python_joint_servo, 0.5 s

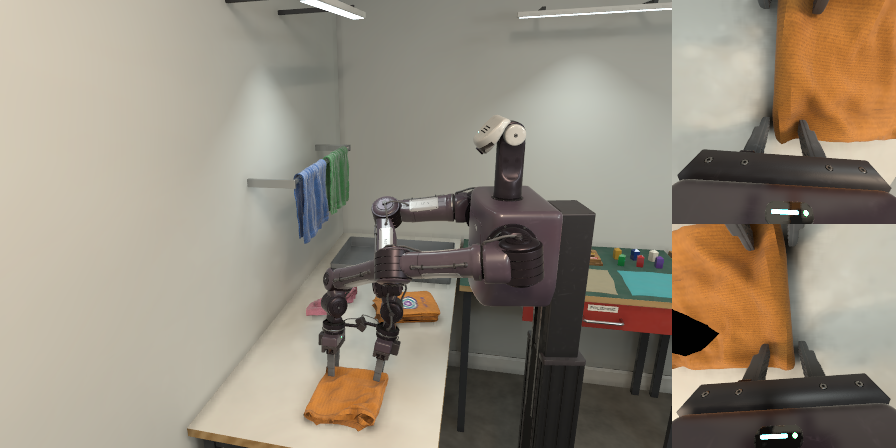R joints 86 11 -121 101 -51 -21 7, 403 18 823, 20 14 -97, -17 -97 -17, 41. L joints 83 -12 -124 46 -68 11 -37, 542 -2 823, 3 16 -99, 17 97 17, 41. Torso joints 775. Base. Camera 390 1291 1713, 9 -95 -31, -100 -9 -4
right.servo_j([1.505, 0.197, -2.111, 1.767, -0.885, -0.365, 0.118])
right.gripper.move(0.041)
left.servo_j([1.450, -0.211, -2.167, 0.804, -1.195, 0.186, -0.649])
left.gripper.move(0.041)
torso.move(0.775)
base.move(0.000, 0.000, 0.000)

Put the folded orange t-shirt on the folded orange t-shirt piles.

right.servo_j([1.498, 0.194, -2.115, 1.759, -0.878, -0.368, 0.113])
left.servo_j([1.442, -0.218, -2.172, 0.791, -1.191, 0.189, -0.653])
